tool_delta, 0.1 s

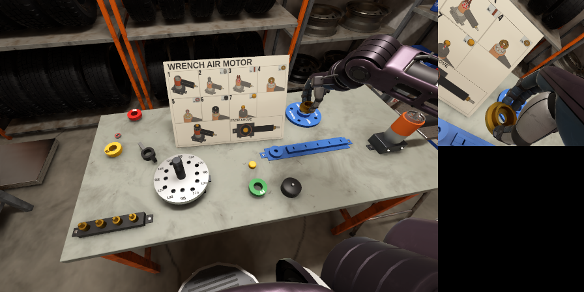R 253 350 424, 0 100 0, -5 0 100, 26, tips 12 18 105, 19 57 106, 5 58 105, -9 36 47, -18 35 43. Base. Camera 583, 0 79 61, 100 0 0

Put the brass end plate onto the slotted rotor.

R502501500500500500485t501515497i499491498m500494498r500500500l500500500 B495490501
